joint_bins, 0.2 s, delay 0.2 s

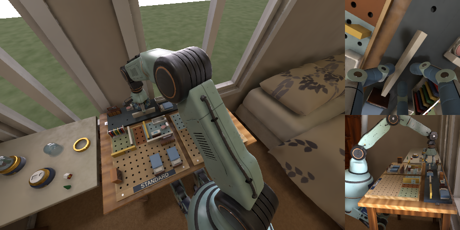R joints -14 33 76 -3 60 19, 549 136 52, -1 0 -100, 100 -6 -1, 30, tips 0 -23 146, 20 12 147, -20 12 146. Torso joints 158. Base. Camera 48 177 602, 54 -27 -80, -44 -90 0

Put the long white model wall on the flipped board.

128 131 131 126 121 132 37 128 131 128 125 126 128 131 126 128 128 128 128 128
